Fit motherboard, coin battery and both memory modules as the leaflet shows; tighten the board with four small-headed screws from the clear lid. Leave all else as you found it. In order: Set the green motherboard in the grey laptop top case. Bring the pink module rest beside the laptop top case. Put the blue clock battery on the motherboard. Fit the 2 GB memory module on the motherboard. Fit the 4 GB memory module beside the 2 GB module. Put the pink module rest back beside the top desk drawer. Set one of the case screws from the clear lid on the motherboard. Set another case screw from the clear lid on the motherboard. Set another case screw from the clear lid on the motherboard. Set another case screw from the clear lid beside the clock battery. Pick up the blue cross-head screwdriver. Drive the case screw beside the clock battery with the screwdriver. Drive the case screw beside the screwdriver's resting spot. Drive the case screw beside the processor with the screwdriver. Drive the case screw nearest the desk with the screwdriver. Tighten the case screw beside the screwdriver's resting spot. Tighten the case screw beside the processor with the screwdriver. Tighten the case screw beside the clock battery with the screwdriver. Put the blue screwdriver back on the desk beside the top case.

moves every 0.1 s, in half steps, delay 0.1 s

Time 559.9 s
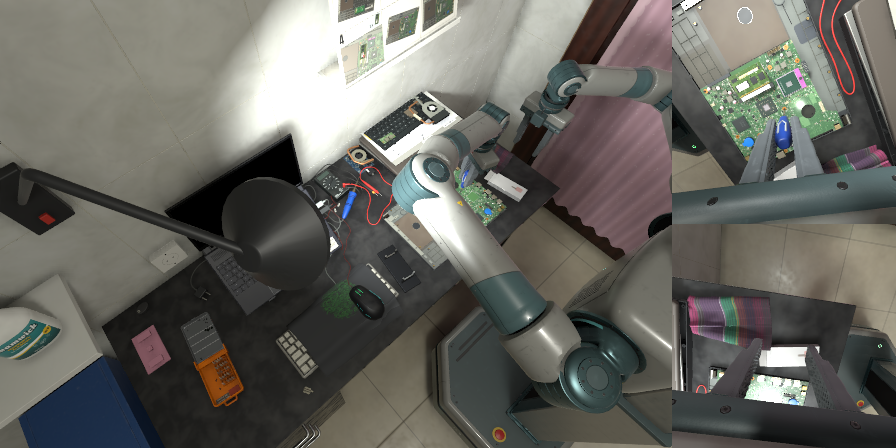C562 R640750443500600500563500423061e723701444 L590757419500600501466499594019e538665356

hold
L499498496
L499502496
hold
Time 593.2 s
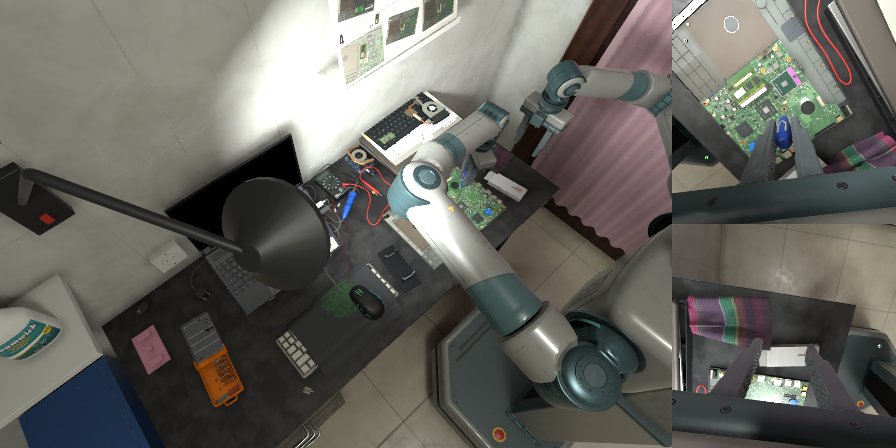C562 R640750443500600500563500422060e721704444 L590757419500600501481499598019e535671355

hold
hold
L499500496
L499502496
hold
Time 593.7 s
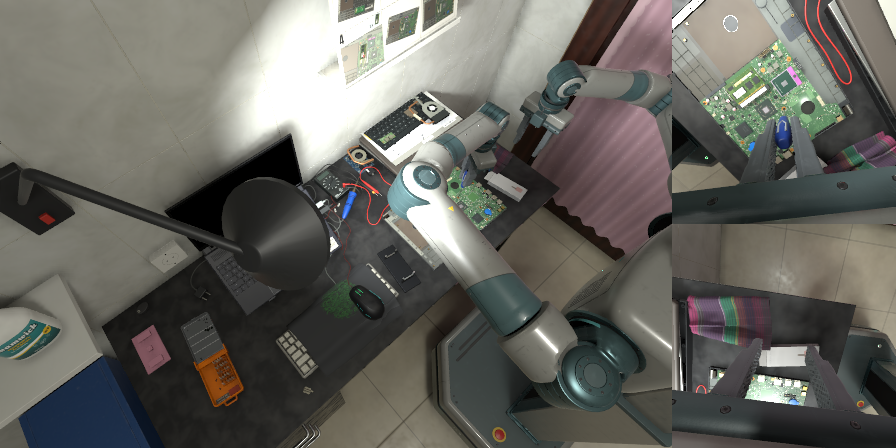C562 R640750443500600500563500422060e721704444 L590757419500600501481499598019e536671355

L500500498
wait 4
L499500496
L500502498500502500500
L500502498500514500500
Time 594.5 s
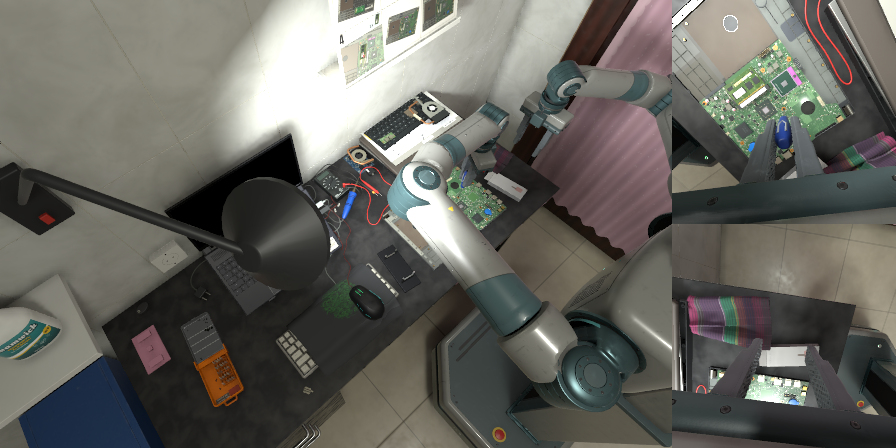C562 R640750443500600500563500422060e721704444 L590757419500600501481499598019e535672355

L500502498500530500500
L500502498500540500500
L500502498500544500500
L500502498500544500500
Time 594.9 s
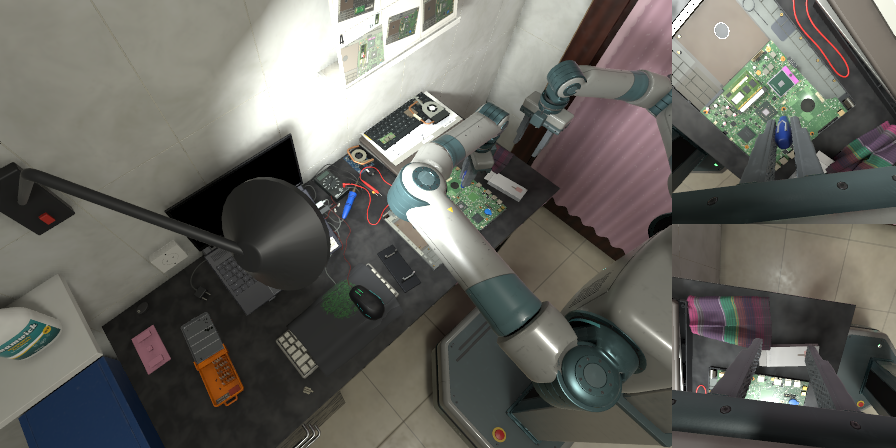C562 R640750443500600500563500422060e721704444 L590757419500600501496499600019e535673355

L500502498500544500500
L500502498500544500500
L500502498500544500500e505508505
L500502498500544500500
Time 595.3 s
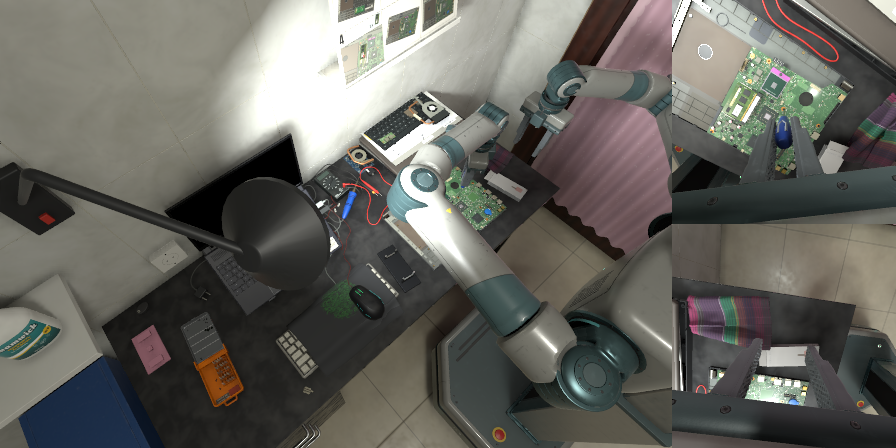C562 R640750443500600500563500422060e721704444 L590757419500600501523499597019e535674355

L499502496500544500500
L499502496500542500500
L499502496500544500500
L500502498500544500500
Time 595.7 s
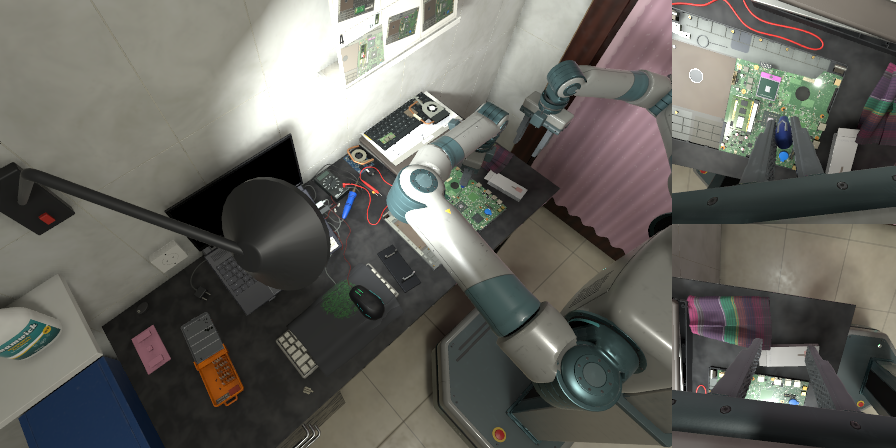C562 R640750443500600500563500422060e721704444 L590757420501600501548499588019e535675355

L500502498500544500500
L500502498498544500500e507504505
L499502496500544500500
L499502496500544502500
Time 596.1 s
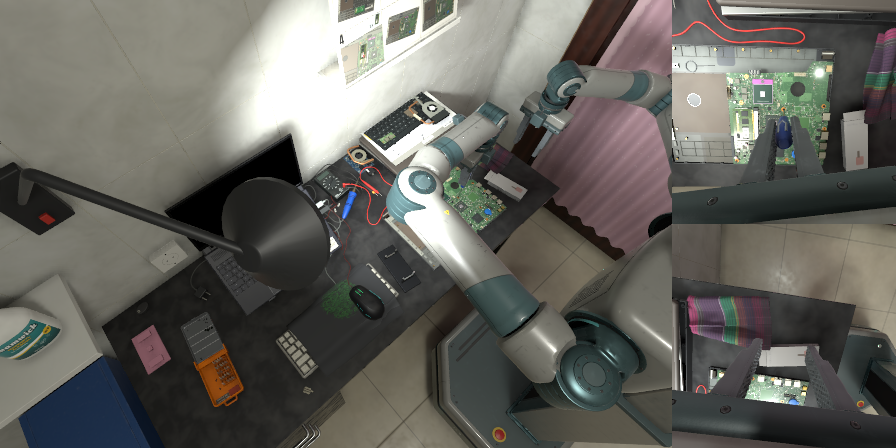C562 R640750443500600500563500422060e721704444 L590757420501600500570499572019e535676356

L499502496500546502500
L500504498498560500500
L500504498498578500500
L500504498500590500500e505512505
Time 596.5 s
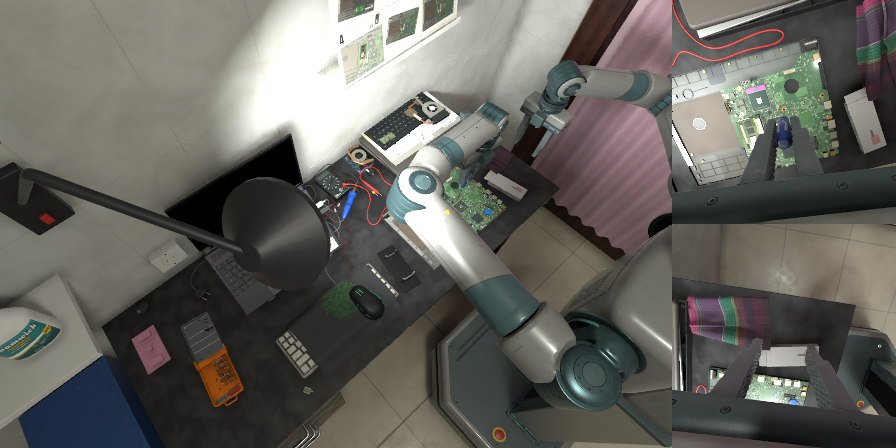C562 R640750443500600500563500422060e721704444 L590757420501600501588499548019e535676356

L501502496500594500500
L501502496500594500500
L501502496500594502500
L499502496498594500500
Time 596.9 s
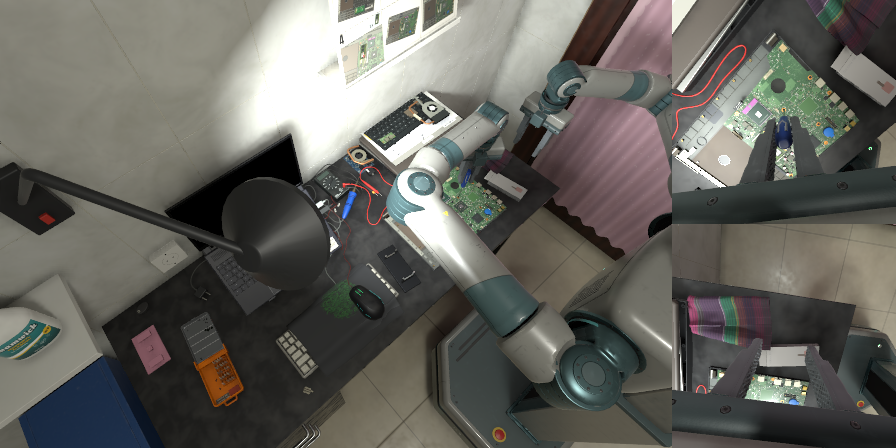C562 R640750443500600500563500422060e721704444 L591757420501600500600499493019e535678356

L499502496498594500500e507506505
L499502496498594500500
L501502496500594502500
L501502494500594502500
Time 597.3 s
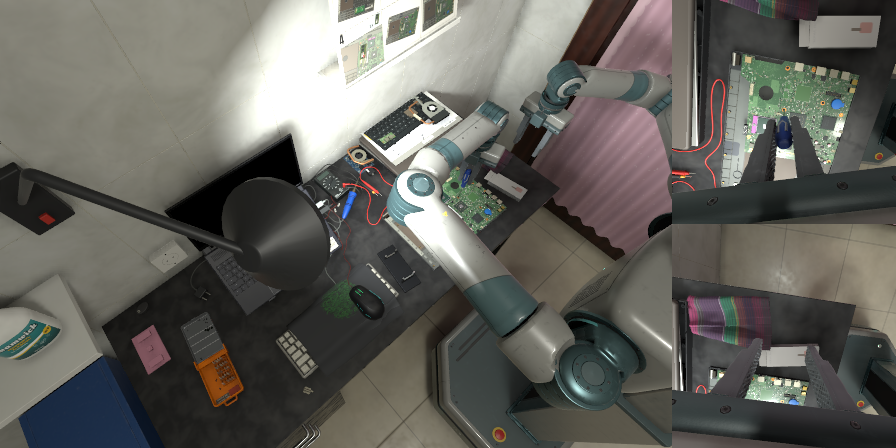C562 R640750443500600500563500422060e721704444 L591757420501600500579499439019e535679356

L499502494500594500500
L499502494500594500500e500508500
L499502496498594500500
L499504496500594502500
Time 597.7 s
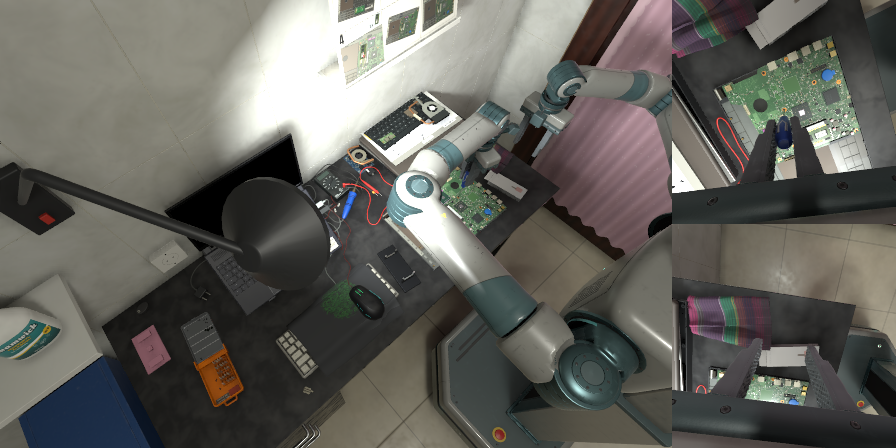C562 R640750443500600500563500422060e721704444 L591757420501600500533500406019e535680356

R500498498 L499504496500594502500
L499504494500594500500e500506500
L497504494500594500500
L497504494500594500500
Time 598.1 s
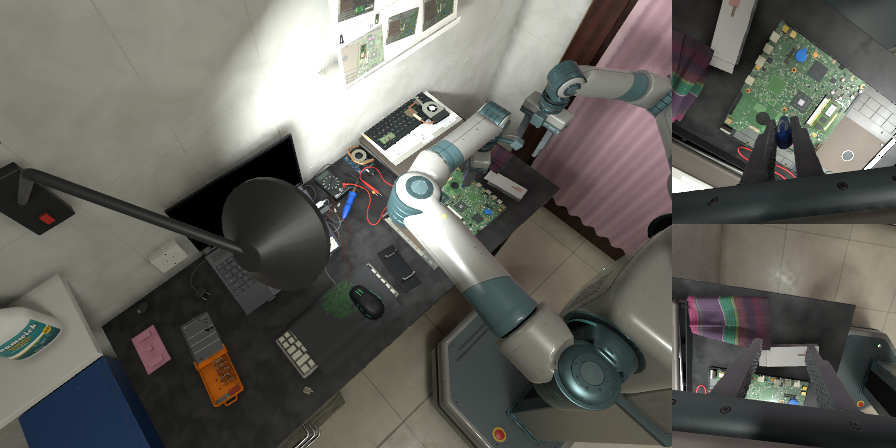C562 R640750443500600500563500422060e721705444 L591757419500600500475500403019e535681356

L497502494500594502500
L497502496498594502500
L497502496498594500500e505504503
L497504496498594500500
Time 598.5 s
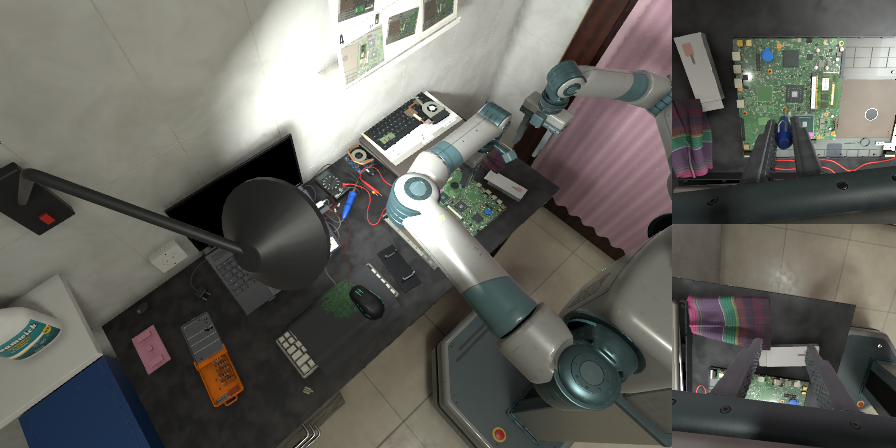C562 R640750443500600500563500422060e721705444 L591757419500600500425500433019e534682356

L497504494500594500500
L497504494500594500500
L497504496500594500500e500506500
L497504496500594500500
